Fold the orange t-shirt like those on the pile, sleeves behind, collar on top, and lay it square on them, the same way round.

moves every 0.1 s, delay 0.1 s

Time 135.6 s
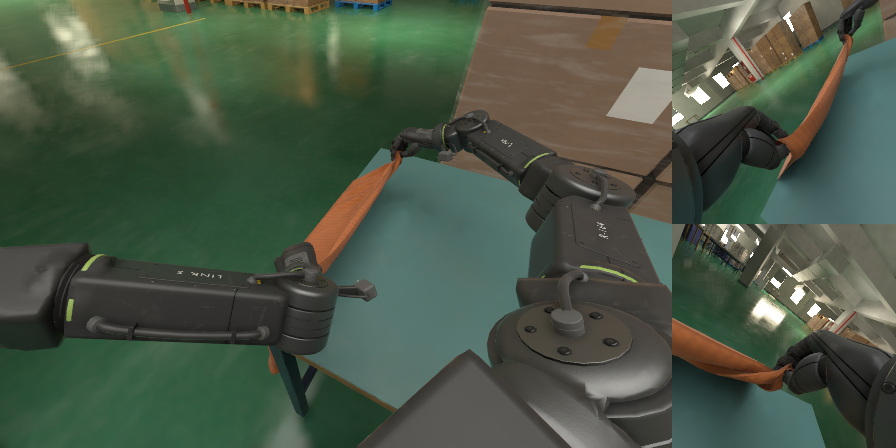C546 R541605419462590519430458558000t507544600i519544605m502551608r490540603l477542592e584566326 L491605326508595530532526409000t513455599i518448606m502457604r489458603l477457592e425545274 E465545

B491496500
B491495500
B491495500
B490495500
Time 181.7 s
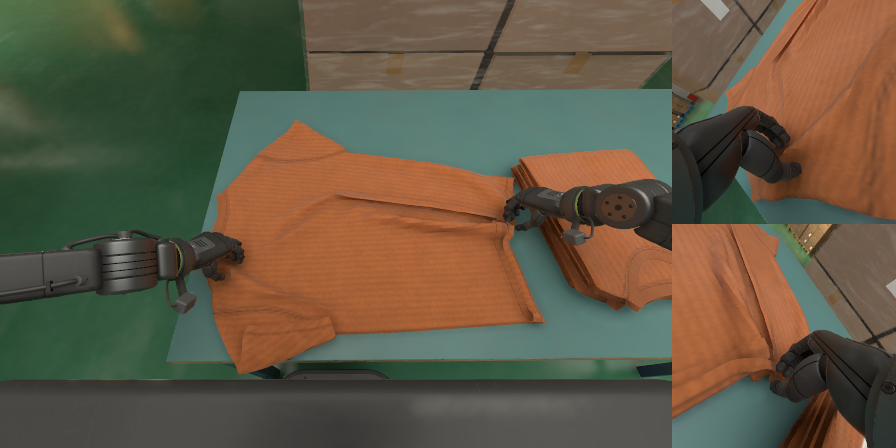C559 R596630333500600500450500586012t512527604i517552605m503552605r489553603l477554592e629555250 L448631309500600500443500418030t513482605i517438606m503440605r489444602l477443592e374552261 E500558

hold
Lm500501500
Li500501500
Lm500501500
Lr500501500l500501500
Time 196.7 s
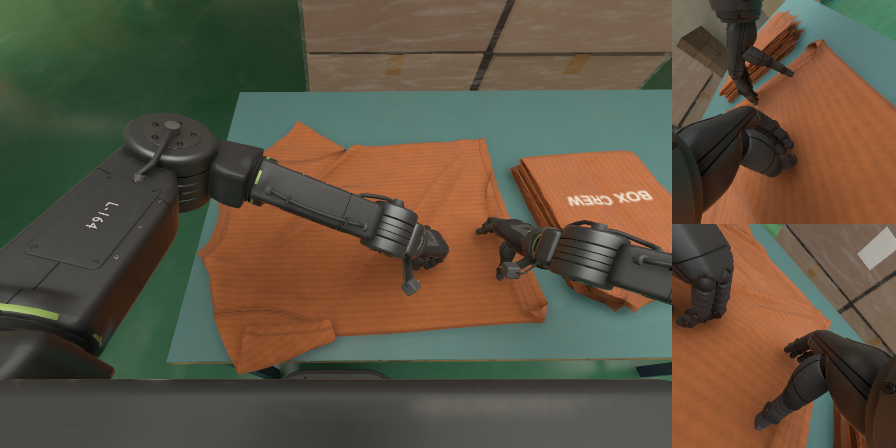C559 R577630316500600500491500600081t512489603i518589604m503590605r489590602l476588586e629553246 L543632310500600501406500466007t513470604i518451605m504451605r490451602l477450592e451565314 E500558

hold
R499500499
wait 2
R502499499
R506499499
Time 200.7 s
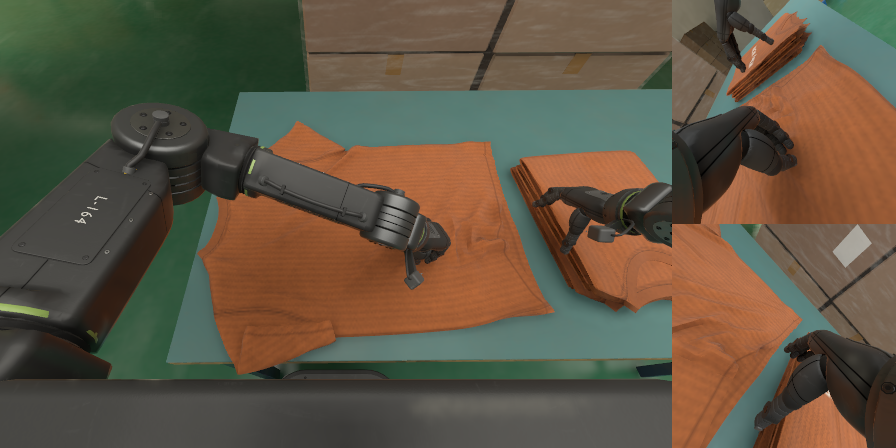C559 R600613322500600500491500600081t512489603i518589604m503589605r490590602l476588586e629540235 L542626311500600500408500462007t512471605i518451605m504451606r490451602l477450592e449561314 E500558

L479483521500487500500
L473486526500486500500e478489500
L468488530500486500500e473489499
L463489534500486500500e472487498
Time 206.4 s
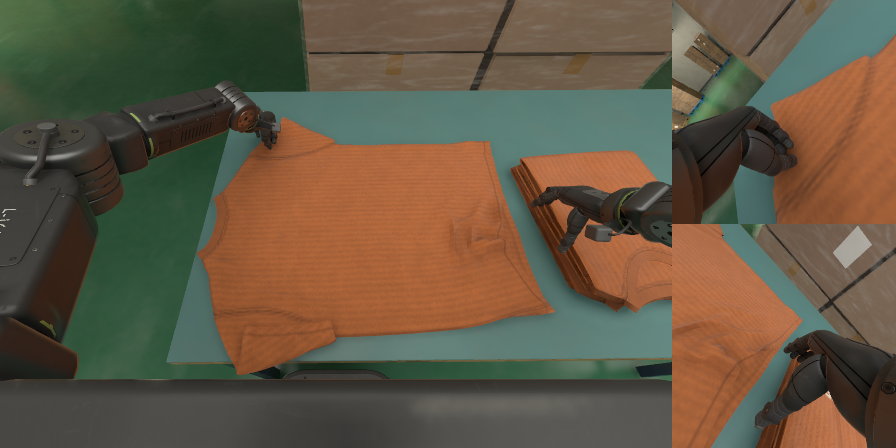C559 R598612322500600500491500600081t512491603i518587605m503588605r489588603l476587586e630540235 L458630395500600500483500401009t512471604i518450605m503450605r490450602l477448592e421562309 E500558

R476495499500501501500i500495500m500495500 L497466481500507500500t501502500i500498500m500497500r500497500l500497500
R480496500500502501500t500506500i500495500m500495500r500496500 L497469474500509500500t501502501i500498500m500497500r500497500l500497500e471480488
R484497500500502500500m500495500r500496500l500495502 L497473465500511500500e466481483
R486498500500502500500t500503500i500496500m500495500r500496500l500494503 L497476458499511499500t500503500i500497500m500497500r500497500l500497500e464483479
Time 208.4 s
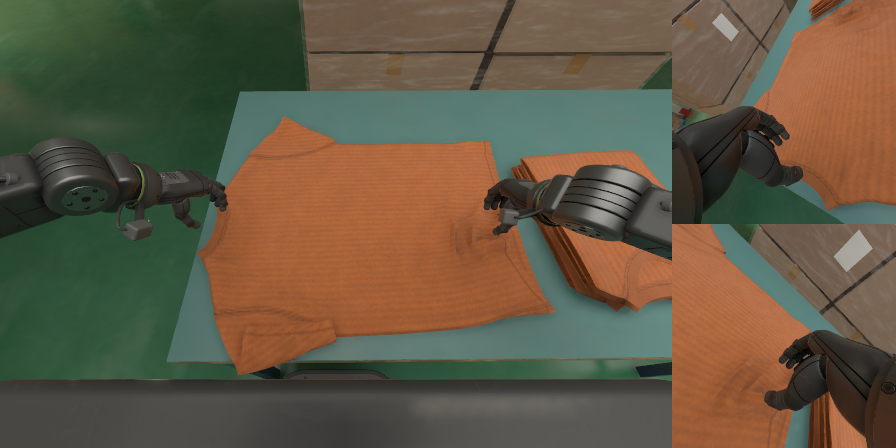C559 R572609324499600500506500600041t513513605i518566605m503567605r489567603l477569592e629555252 L442608322500600501433500425041t512487604i518434605m503434605r489434602l477432592e373549255 E500558

R493500500 L489506482499503500500l500499500
R497500499500501500500t500498500
Rt500499500
hold
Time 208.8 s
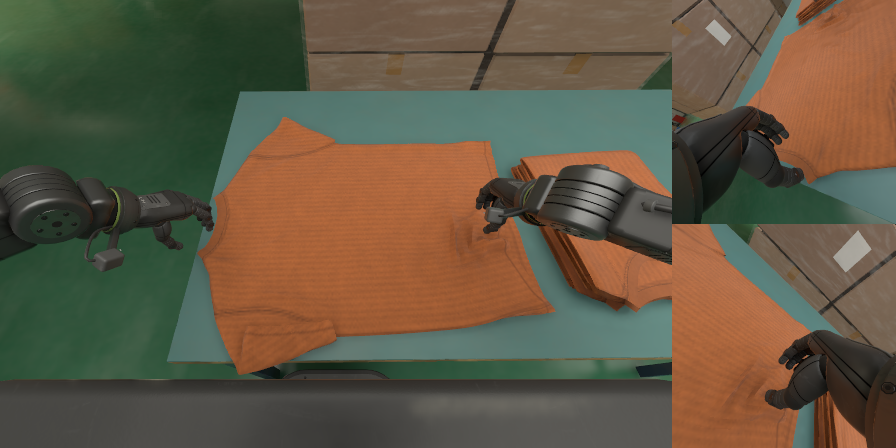C559 R569609324499600500508500600039t513514605i517565605m503566605r489567603l477568592e628558255 L438610315500600500430500429044t512489604i518432605m503432605r489432602l477431592e372550246 E500558

hold
L500499499
hold
hold
R501500499
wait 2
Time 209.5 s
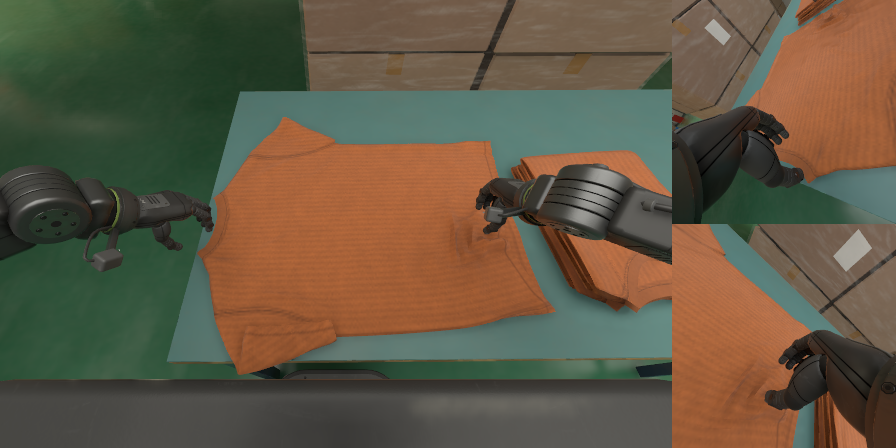C559 R569610324499600500508500600040t513513605i517565605m503566605r489567603l477568592e628558255 L438610315500600500430500429044t512489604i518432605m503432605r489432602l477431592e372550245 E500558

hold
hold
B494495500
B483486500
B470476501
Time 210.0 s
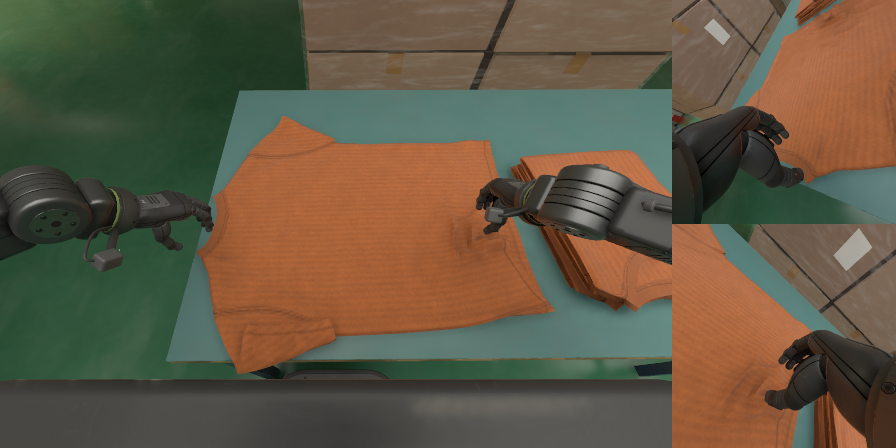C559 R570610324500600500508500600040t513513605i517565605m503566605r489567603l477568592e629558254 L438611314500600499430500429044t512489604i518432605m503432605r489432602l477431592e372550245 E500558

B461469501
B456464501
B455463501
B457466502
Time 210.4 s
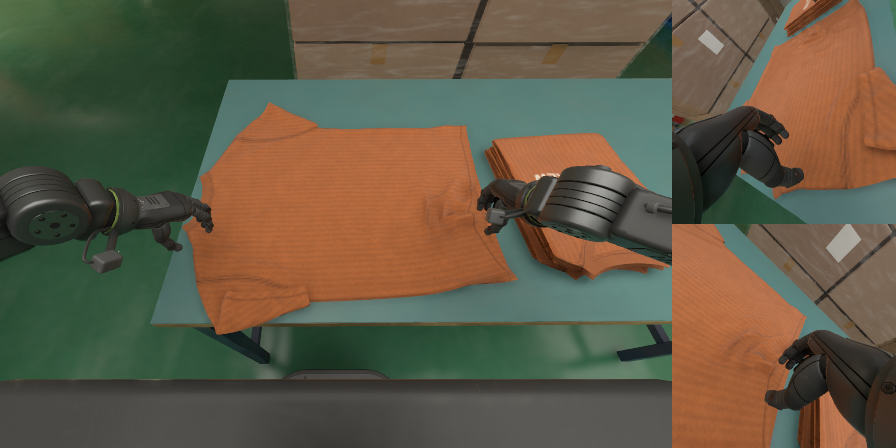C558 R569609324499600500508500600040t513513605i517565605m503566605r489567603l477568592e626557257 L438610315500600500430500429044t512489604i518432605m503432605r489432602l477431592e369550248 E500558

B464471501
B473479501
B485489500
hold
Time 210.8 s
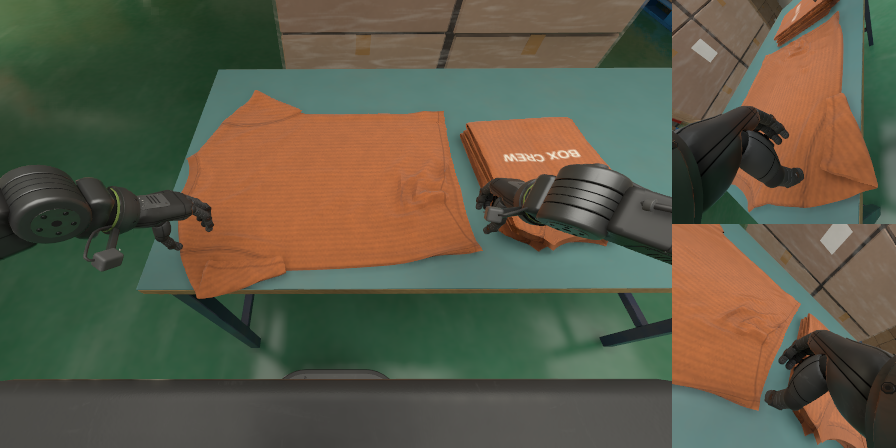C558 R569610325499600500508500600040t513513605i517565605m503566605r489567603l477568592e626558257 L437610315500600500430500429044t512489604i518432605m503432605r489432602l477431592e370550248 E500558

hold
hold
hold
hold
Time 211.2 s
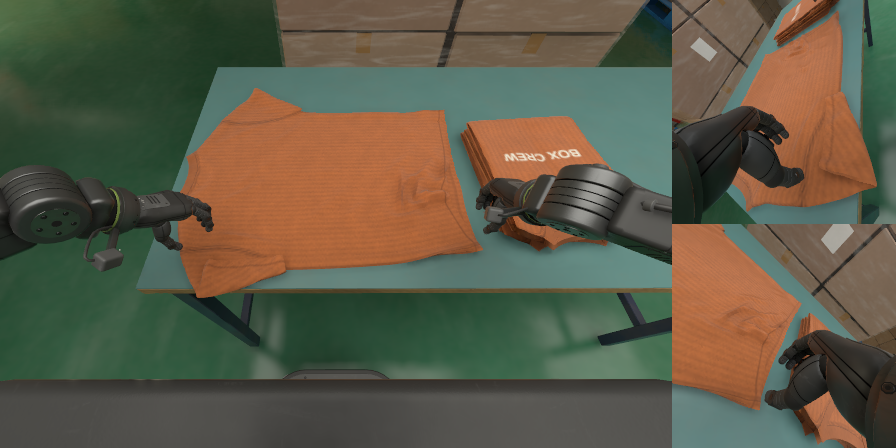C559 R569610324499600500508500600040t513513605i517565605m503566605r489567603l477568592e629558254 L438610315500600499430500429044t512489604i518432605m503432605r489432602l477431592e372550245 E500558

hold
hold
hold
R500502499m500499500r500499500l500499500 L500502498500502500500
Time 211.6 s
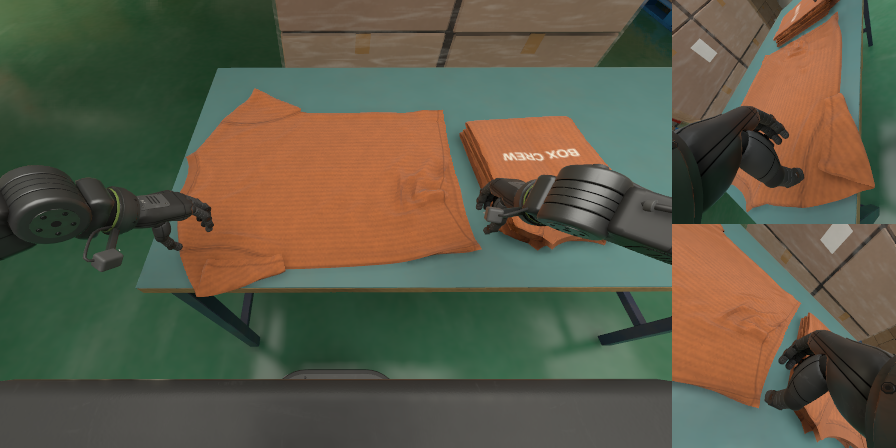C559 R569610324499600500508500600040t513513605i517565605m503566605r489567603l477568592e628558255 L437610315500600500430500429044t512489604i518432605m503432605r489432602l477431592e372550246 E500558

R501505497500499500500t500502500i500498500m500498500r500498500 L501504495500505500500i499501500m500501500r500501500
R502509496500498500500t500505500i500497500l500498500 L502508492500509500500
R503512496500497500500t500502500m500498500r500497500l500499500 L502512490500512500500t500499500l500501500
R503514496500497500500t500504500i500497500m500498500l500497500 L502514490500514500500
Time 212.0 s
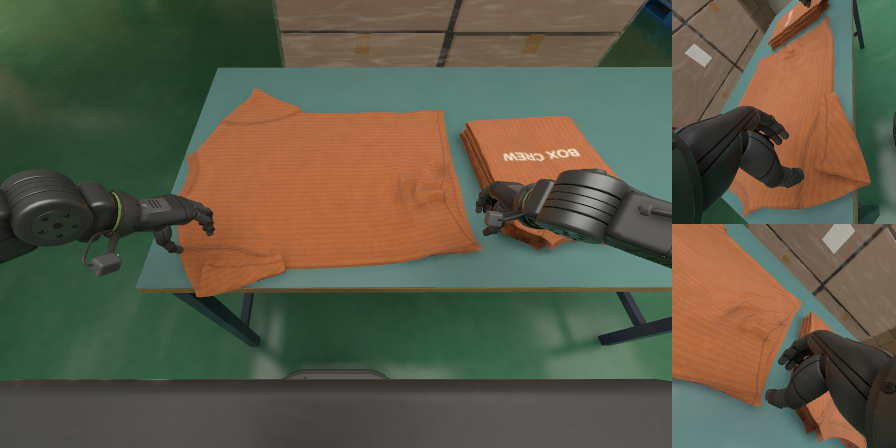C559 R570612324499600500507500600035t513516605i517563606m503564605r489565603l477567592e628558254 L438612313500600500425500434043t512489604i517433605m503433605r489433602l477431592e372550245 E500558

R503514496500497500500t501509498i500494499m500496499r500497500l500497500 L502514491500514500500
R502514496500497500500t500502500i500498500m500499500 L502514491500514500500i500501500m500501500
R502515496500497500500t500506499i500496499m500498499r500497500l499497500 L502514492500514500500i501500500m500501500r500501500
R502515497t499497501i500501500m500499500 L501515493500514500500t500495500i500502500m500501500
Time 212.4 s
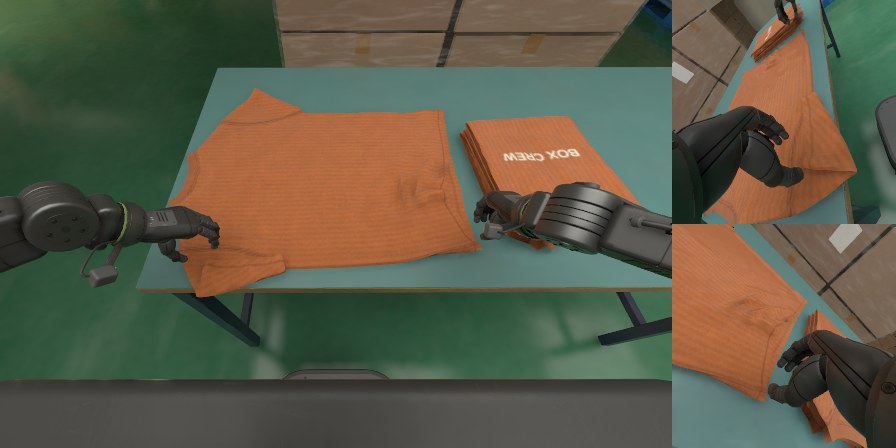C559 R570617323499600500503500600027t513521604i517559605m503562605r490562603l477564592e629558253 L439617310500600500415500447042t512488604i517433605m503433605r489433602l477432592e372551246 E500558

R501516497500498499500m500498500l500499500 L501515495500514500500t500499500i500501500
R500516498500498499500l500499500 L500515496500511500500
R500516498 L500515497500507500500
R501516498500499500500 L500515497
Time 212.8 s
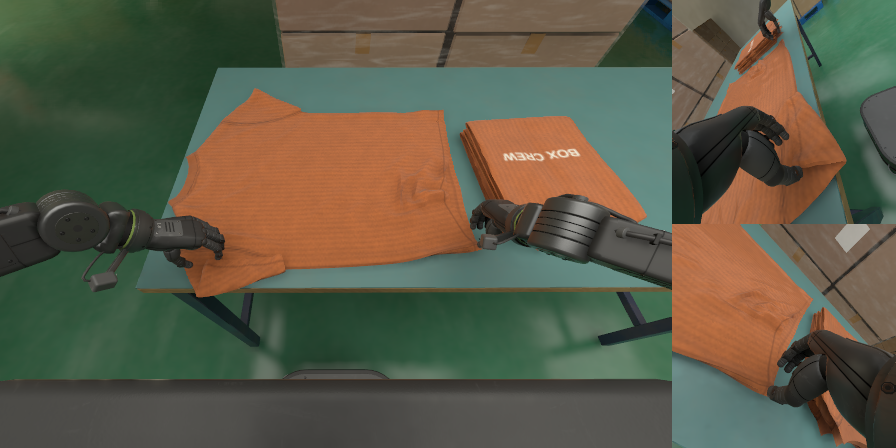C559 R571622322500600500500500600028t512519605i517559605m503560605r490560603l477562592e628559253 L439623309500600500408500461039t512486604i517434605m503434605r489434602l477432592e372551249 E500558

R500516498 L500515497
R500517499 L500515498
R500516499 L500514499
R500514499 L500511499
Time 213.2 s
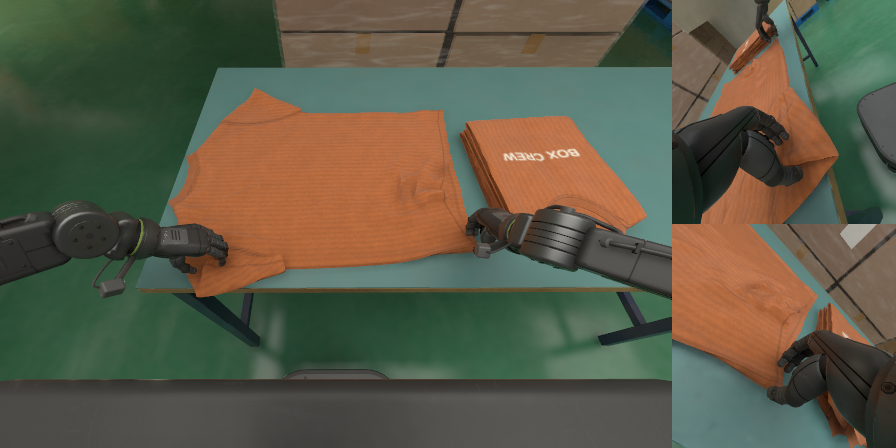C559 R571628322500600500500500600028t512519605i517559605m503559605r490560603l477562592e628562253 L439628308500600500407500462040t512487604i517434605m503434605r489434602l477432592e372553251 E500558

R500510499 L500508499
R500506499
hold
hold
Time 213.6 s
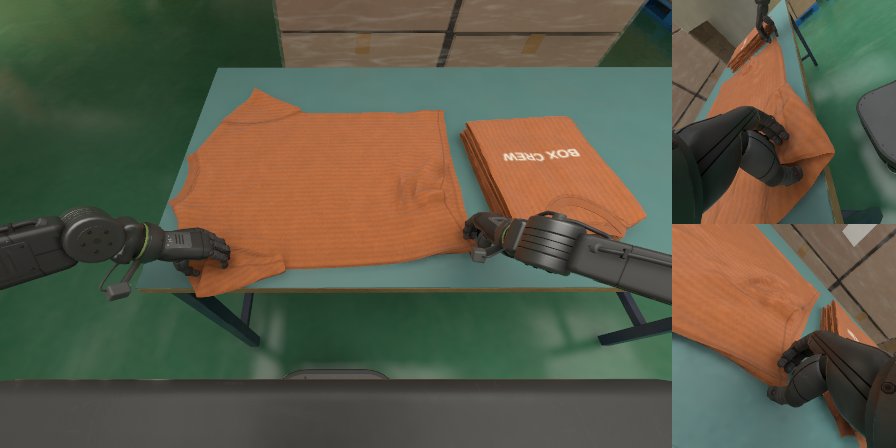C559 R571631322500600500500500600028t512519605i517559605m503559605r490560603l477562592e628563254 L439631308500600500407500462040t512487604i517434605m503434605r489434602l477432592e373553253 E500558

Rm500501501
hold
Ri500501501
hold
L501499499
L502499500
Ri501501500m500501501
L501500500
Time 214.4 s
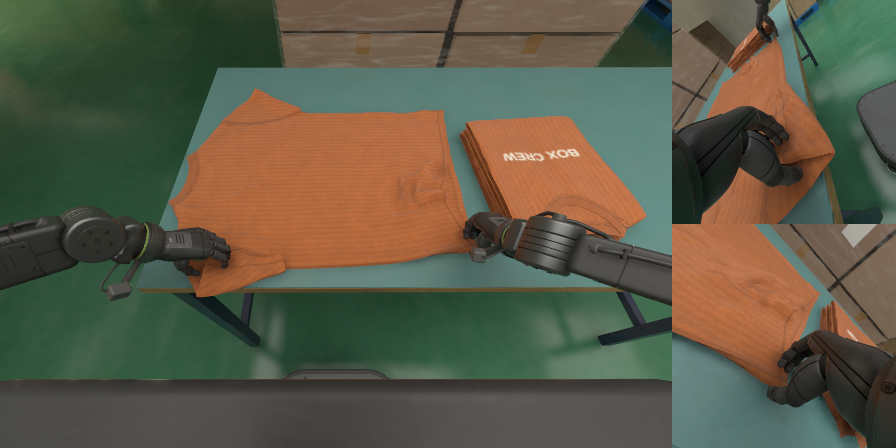C559 R571631322500600500500500600028t512519605i517559605m503559605r490560603l477562592e628563254 L439631309500600500407500462040t512487604i517434605m503434605r489434602l477432592e373553253 E500558

Rm500502501
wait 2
Rt500504499i500499500m500500501r500495500l500495500 Lt500496500i500502500m500501500r500505500l500505500
Rt501510498i500496499m500498500r500494500l500494500 Lt501486498i500507499m500504499r500506500l500507500
Rt501514496i499493498m500497499 Lt502477495i500512498m500507499
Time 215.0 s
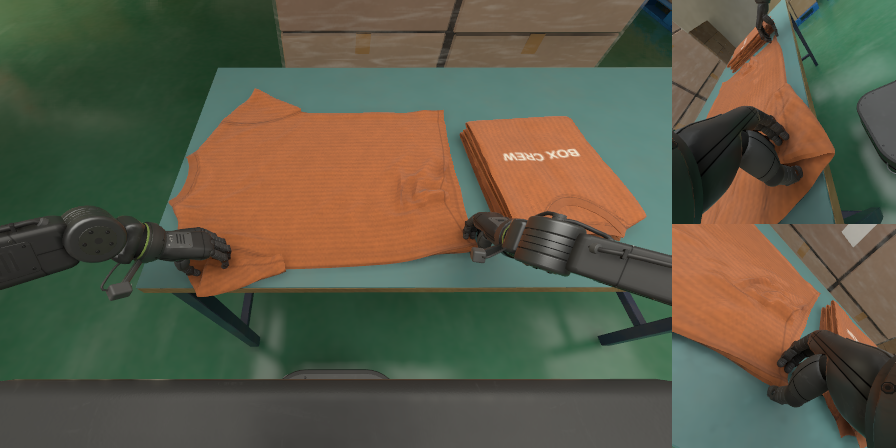C559 R571631322500600500500500600026t512521604i518559605m503559605r490557603l477559592e628563254 L439631309500600500407500462037t512485604i517436605m503435605r489436603l477434592e373553253 E500558

Rt501512497m500497499 Lt502479494i500512497m500507498r500505500l500504500
Rt501514495i500492498m500496499r500498500l500499500 Lt501485495i500510498m500507499r500506500l500505500
Ri500493499m500497500l500499500 Lt500497500i500504500m500505500r500506500l500506500
Rt502514494i500491498m500495499r500498500l500498500 Lt499503502i500501501r500505500
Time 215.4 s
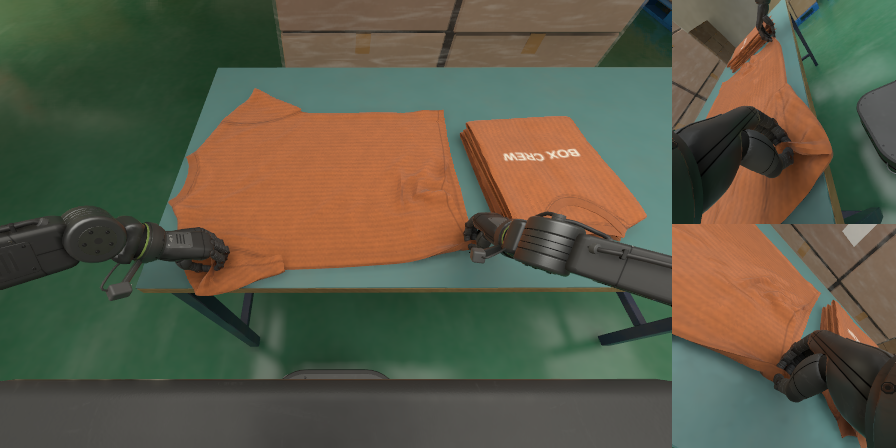C559 R571632322500600500500500600003t514537600i517551603m504554603r490553603l477556592e627564254 L439631308500600500407500462003t514462599i517449603m503443604r489443603l477441592e373553253 E500558

Rt501509496r500498500l500497500 Lt499505503m500502501r500505500l500505500
Rt502511495i500491497m500495499r500497500l500496500 Lm500502500l500504500
Rt501509497 Lt500503502i500500501r500503500l500504500
Rt502513494i499489496m500496499r500497500l500498500 Lt500496499i500503500m500503500r500502500
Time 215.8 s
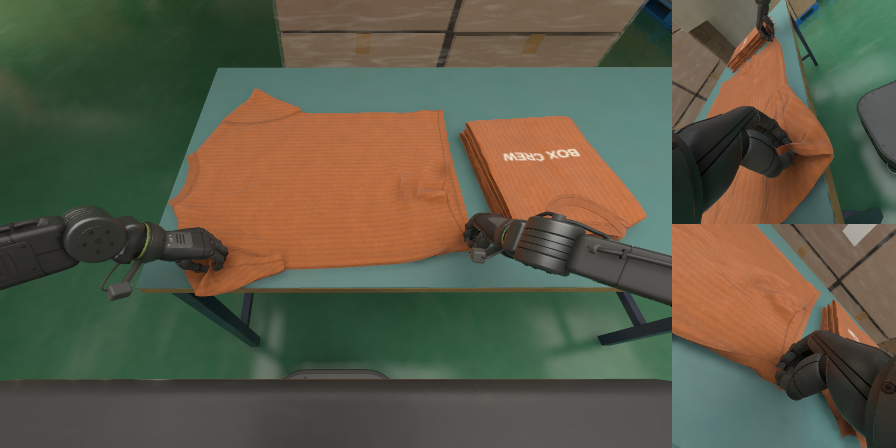C559 R571632322500600500500500600000t514540599i518550604m503550603r490551603l477552592e627564254 L439631308500600500407500462006t513467602i517449604m503446604r489449603l476447592e373553253 E500558

Rm500496499l500498500 Lt501492497i500505499m500504499r500502500
Rt502517491i499486495m500494499r500498500l500498500 Lt502484492i500510496m500506498r500502500l500502500
Lt502483492i500511496m500507498r500502500
Rt503520488i500483493m501493497r500498500l500498500 Lt503478488i499514494m500507498
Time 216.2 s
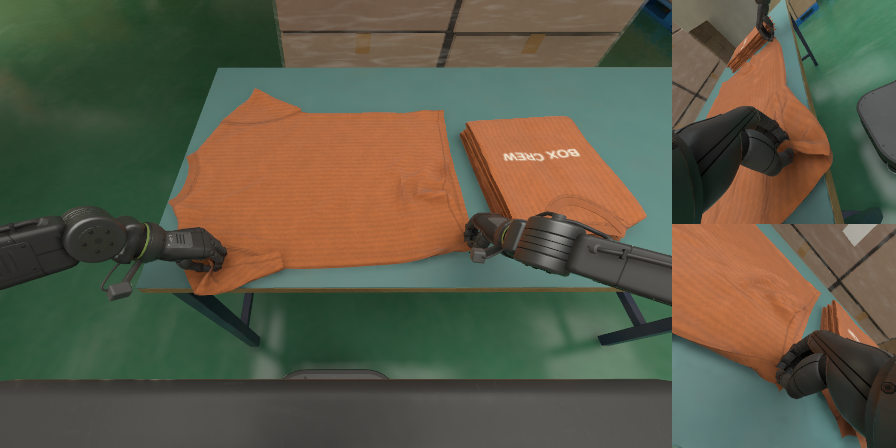C559 R571632322500600500500500600000t514541600i517550604m503549604r490548603l477549592e628564254 L439631309500600500407500462000t514463601i518451604m503450603r489451603l476450592e373553253 E500558

Rt503521487i500482493m501493497 Lt503477487i499515494m501506498r500502500l501502500
Rt503521487m501492497r500498500l500498500 Lt503476486i498517493m501507498r500503500l501503500
Rt502522486 Lt503476485i498518492m501507497
Rt502521487i492486494m500493498r500498499l500498500 Lt504476485i499519492m500508497r500502499l500502500
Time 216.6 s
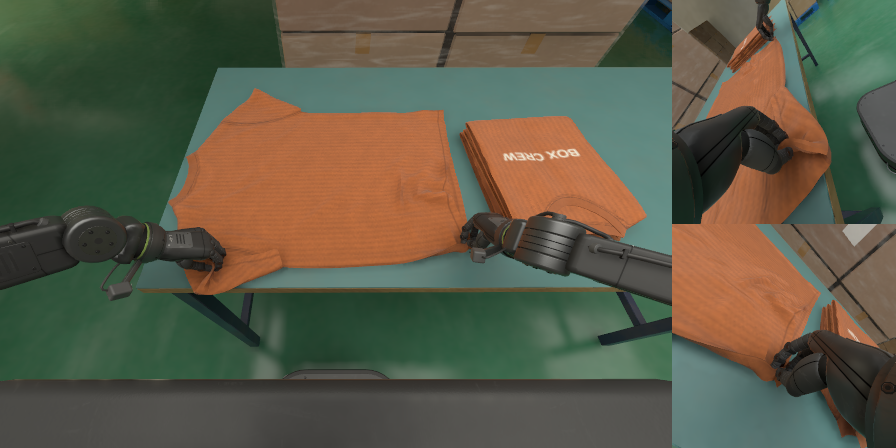C559 R571632322500600500500500600000t515544599i525545603m504546603r490546603l477547592e627564254 L439631308500600500407500462000t513461601i515450604m504452604r489454603l477452592e373553253 E500558

Li500520492r500502499l500502500
Rr500498500l500498500 Lt503478486i493516493m500509496r500502500
Rt503520487i492486494m500491497r500498500l500498500 Ll500502500
Rm500491496 Li496517492m501510496
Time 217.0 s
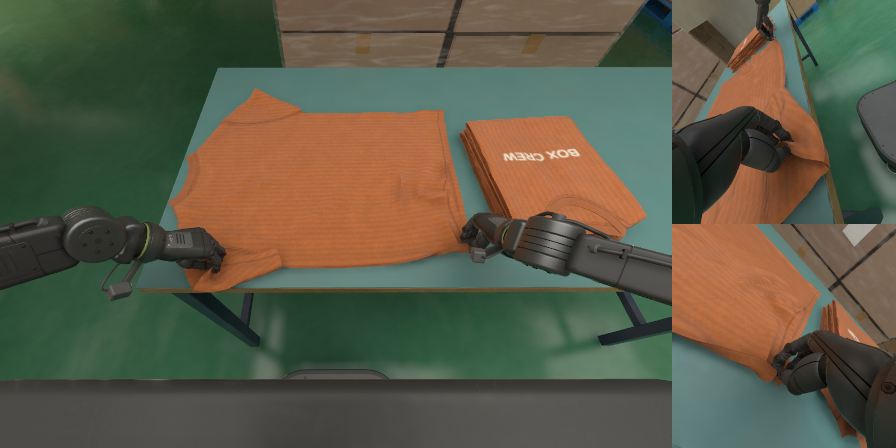C559 R571632322500600500500500600000t514544599i524545604m503547604r490544602l477545592e627564254 L439631308500600500407500462000t512457599i520454604m503452604r489456602l477455592e373553253 E500558

Rt504521486i493485493r500498500 Lt505479487r500501500
Ri494483492m501491496l500499500
Ri496482491 Lt506478486i497518491m502511495r500501500l500501500
Li497519491r500501500
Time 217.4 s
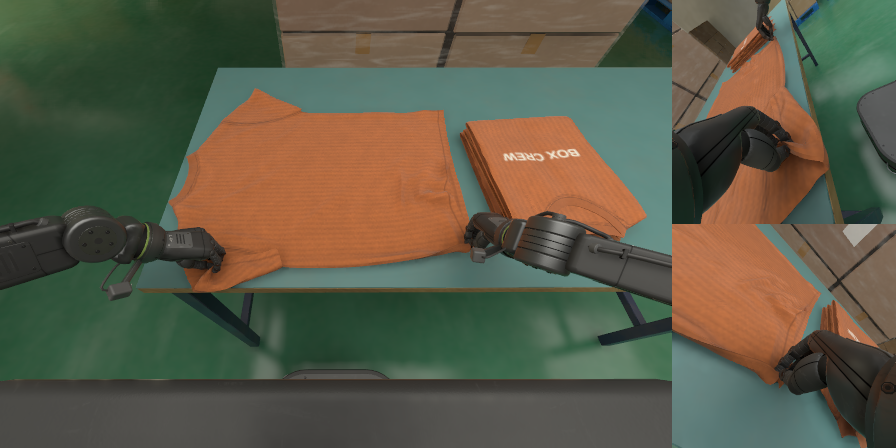C559 R571632322500600500500500600000t511545599i518546605m501546604r490542602l477544592e628564254 L439631309500600500407500462000t511457600i520453605m502452605r489457602l477456592e373553253 E500558

Rt506522486r500499500l500499500
Lr500501500
hold
R501500499t506522485i497481491m503490495 L501497498
R501498499 L501491496500498500500
R501495500m502489495l500499500 L502484494501496500500
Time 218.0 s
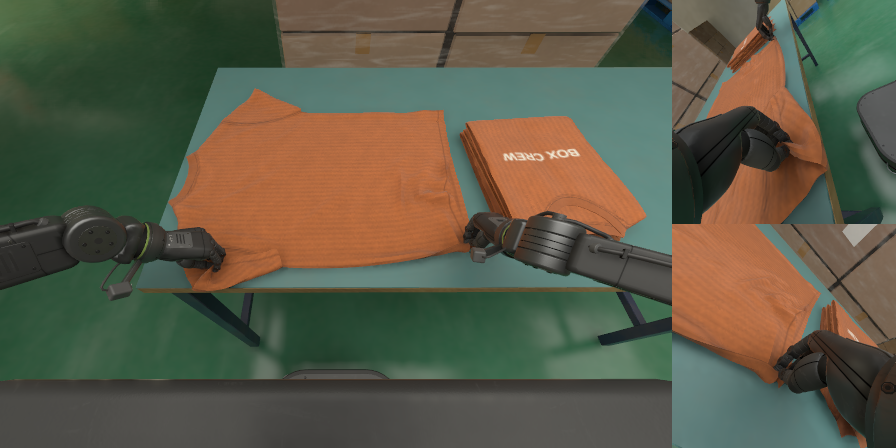C559 R571631322500600500500500600000t512545600i519546605m502547605r490541602l477543592e628563254 L439631308500600500407500462000t511456600i518453605m504451606r489458602l477457592e373553253 E500558

R500491500 L503476492501494500500m500513494
R500488501 L504472492500493500500
R500487501i498480490r500499500 L504470493500493500500t507478486i498520491l500501500
R501488502m501488494 L503470496500493500500
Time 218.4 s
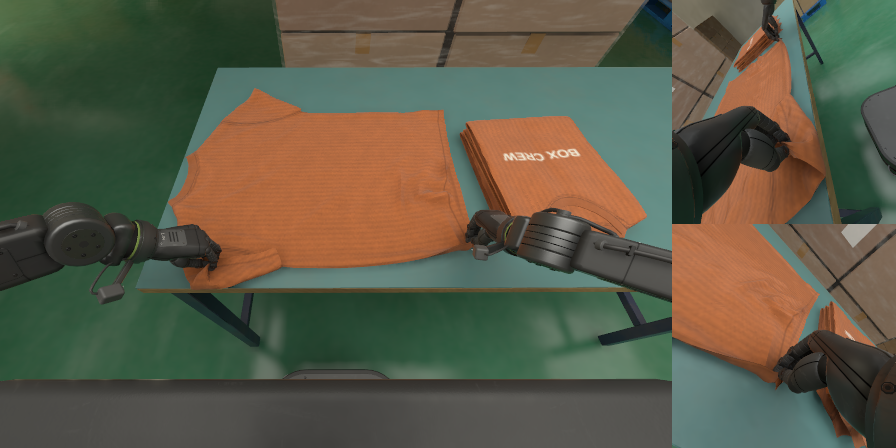C559 R571629322500600500500500600000t512545600i518546605m503547606r490541602l477542592e628562253 L440624306500600500410500457000t510456600i518453605m501451606r489459602l477457592e372552247 E500558

R501489503501500500500i498480490 L503471498500493499500i498521490r500501500
R501489503 L503472501500493499500t507477485
R500489504 L504472505500492500500l500501500
R500490505 L505473509500492500500
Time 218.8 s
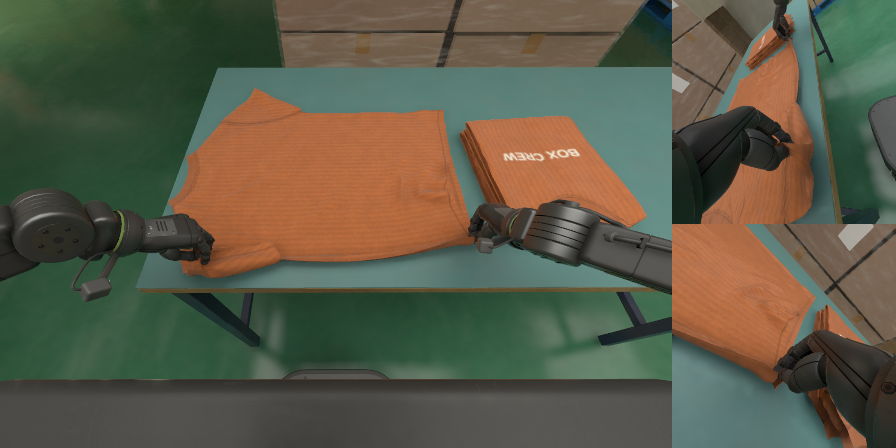C559 R571625323500600500500500600000t512545600i518546605m504547606r490540602l477542592e628561253 L441613306500600500414500449000t510456600i519454605m501451606r489459602l477457592e371550243 E500558

R500491506 L505474513500493500500
R500492507 L506475517500493500500
R500492507 L506475520500493500500
R500493507 L506477521500493500500
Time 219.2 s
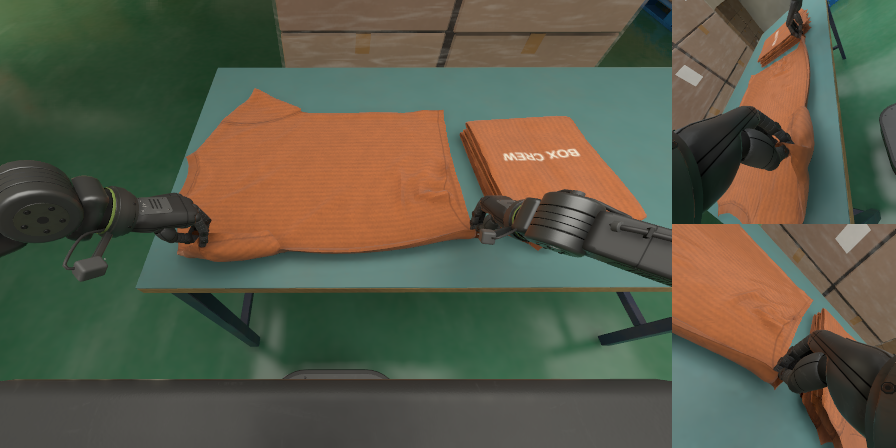C559 R571622325500600500500500600000t512545600i518546605m504547606r490540602l477542592e628561254 L443604310500600500419500442000t510456600i519454605m501451606r489460602l477458592e372549245 E500558

R500494506 L505482518500495500500
R500496504 L503488513501496500500m503513493
L502494506
L500497502
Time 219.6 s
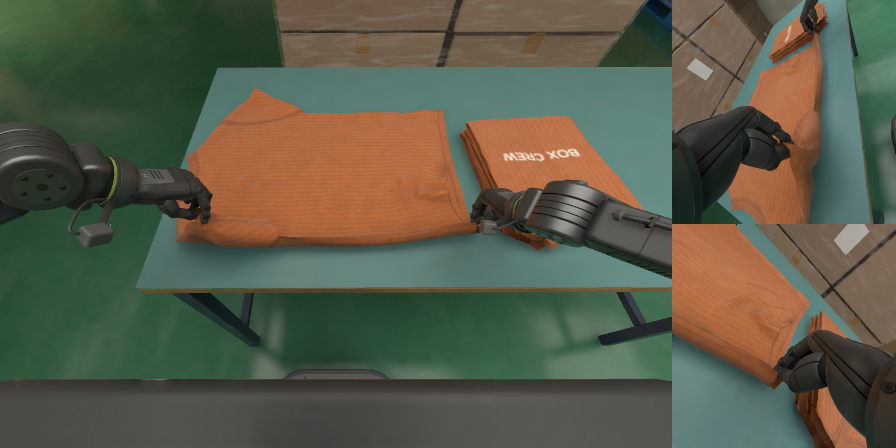C559 R571620328500600500500500600000t512545600i518546605m504547606r490540602l477542592e628561255 L445598316500600500423500436000t510456600i519454605m501451606r489460602l477458592e372549251 E500558

hold
hold
hold
hold
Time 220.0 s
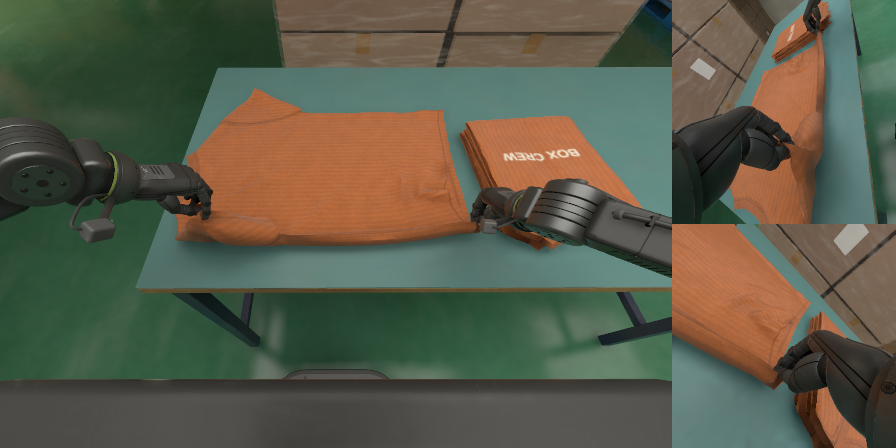C559 R571620328500600500500500600000t512545600i518546605m504547606r490540602l477542592e628561255 L445597317500600501424500436000t510456600i519454605m502451606r489459602l477458592e372548252 E500558

hold
hold
hold
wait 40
R499498501 L501497504
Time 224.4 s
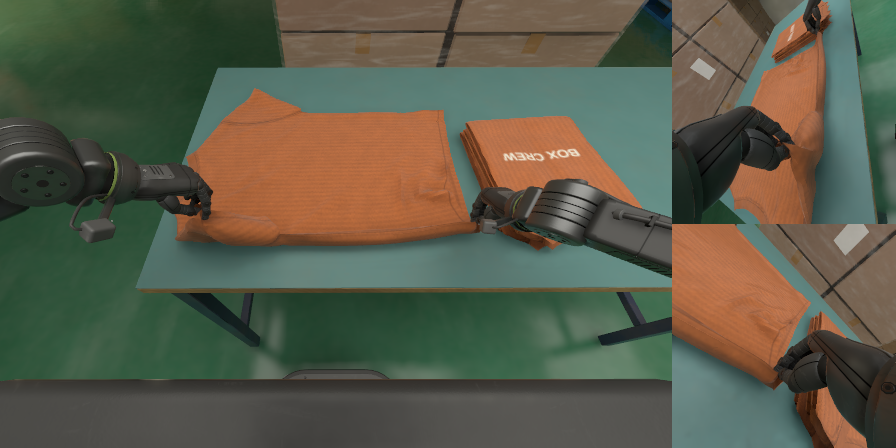C559 R571620328500600500500500600000t512545600i518546605m504547606r490540602l477542592e628561255 L445597317500600501424500435000t510456600i519454605m502451606r489459602l477458592e372548252 E500558

R499497504499500501500 L501494510
R499496508498500501500 L501492519500499500500
R500495511497500500500 L502491525
R500494512497500500500 L502492529
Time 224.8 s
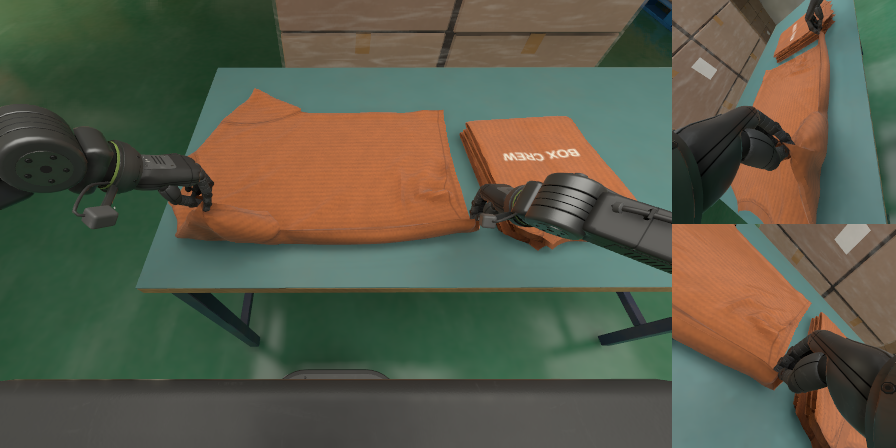C559 R571619330499600499500501600000t512545600i518546605m504547606r490540602l477542592e627562256 L445595322500600500424500435000t510456600i519454605m502451606r489459602l477458592e373548255 E500558

R500494512497500500500 L502493530500499500500
R500496511497500500500 L501494529
R499496511497500500500 L501496528500498500500
R499497511497500500500e498504508 L501497528e509491523
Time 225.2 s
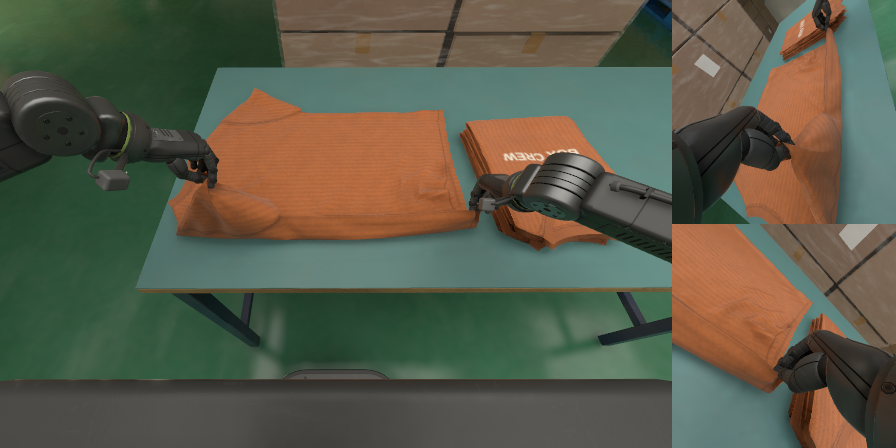C559 R571618334500600495500505600000t512545600i518546605m504547606r490540602l477542592e626563260 L446593332500600500425500434000t510456600i519454605m502451606r489459602l477458592e375548263 E500558

R499498511497500500500e495504512 L501498528e510490521
R500499511497500500500e495504512 L501500529501498500500
R500500510497500500500e494504513 L501502528
R499500510496500500500 L500506528501498500500
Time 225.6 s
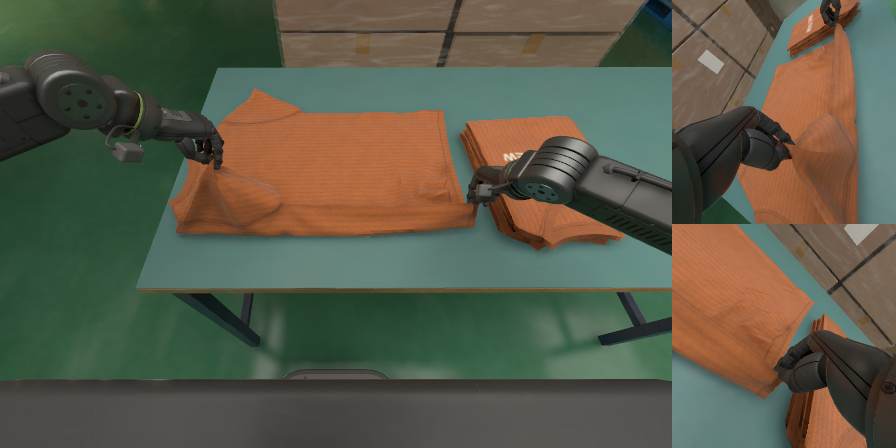C559 R571617338500600491500509600000t512545600i518546605m504547606r490540602l477542592e624565264 L446593342500600499426500433000t510456600i519454605m502451606r489459602l477458592e378545271 E500558

R499501511496500500500 L500509528501498500500
R499502511496500500500 L499512528500498500500
R500503510497500500500 L500514528500498500500
R500504510497500500500 L500516527501498500500
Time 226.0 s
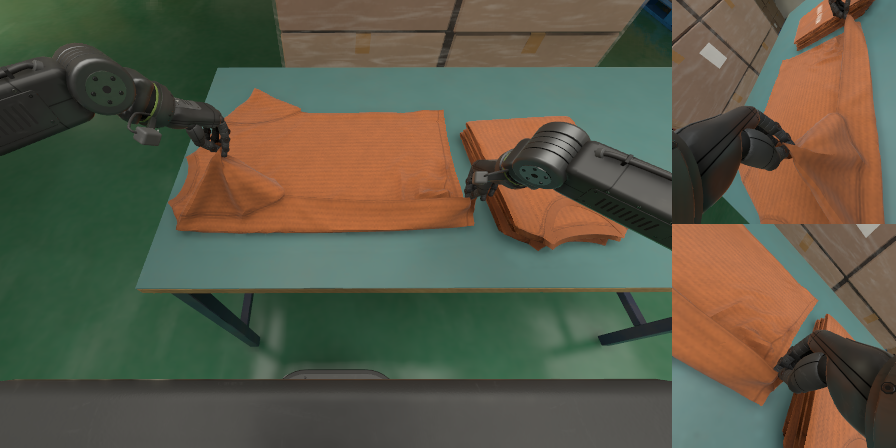C559 R571618342500599485500515599000t512545600i518546605m504547606r490540602l477542592e622566268 L446596352500600499427500432000t510456600i519454605m502451606r489459602l477458592e382546278 E500558

R500503509497501500500 L500517526501498500500
R499503509496501500500 L500518524501498500500
R499504508496500500500 L499518523501498500500
R499505508496500500500t506522485 L500519521
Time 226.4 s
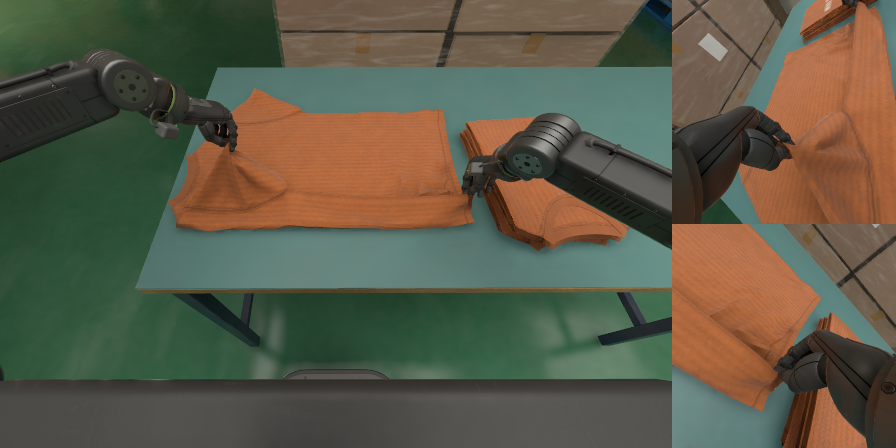C559 R571619345500598481500519598000t512545600i518546605m504547606r490540602l477542592e620568271 L446603362501600499429500430000t510456600i519454605m502451606r489459602l477458592e387549285 E500558

R500505507497500500500 L500519520
R500505506497500500500 L500520519
R500505506497500500500 L500521518
R500506505496500500500 L500523517e516510516
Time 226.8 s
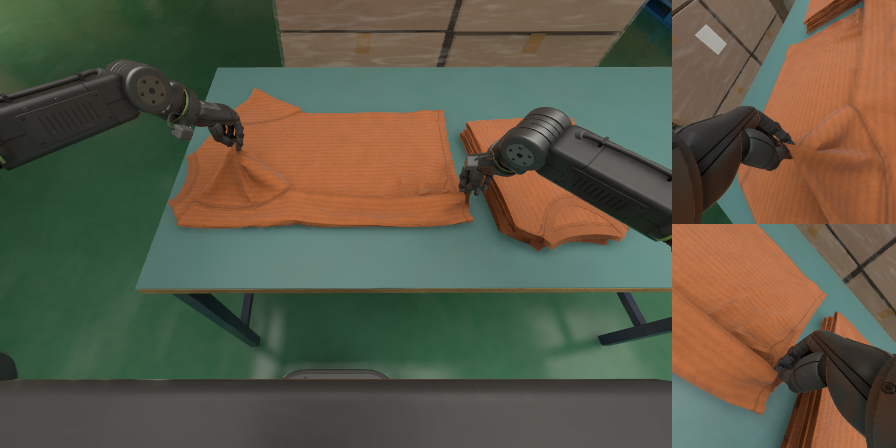C559 R571622348500597477500523597000t512545600i518546605m504548606r490540602l477542592e618570275 L446610369501600499429500429000t510456600i519454605m502451606r489459602l477458592e391552290 E500558

R499506505496500500500 L500525516
R500507505496500500500 L500526516
R500507505497500500500 L499527514
R500506503497500500500 L500523511
